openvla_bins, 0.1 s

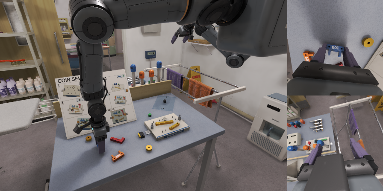R 262 -409 1096, -26 36 89, 92 -19 35, 94. L -207 240 698, -5 91 41, -47 -39 79, 54. Base. Camera 547, -2 -89 -45

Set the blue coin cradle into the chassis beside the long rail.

128 128 128 128 128 128 255 129 128 129 122 123 139 119 128 128 128
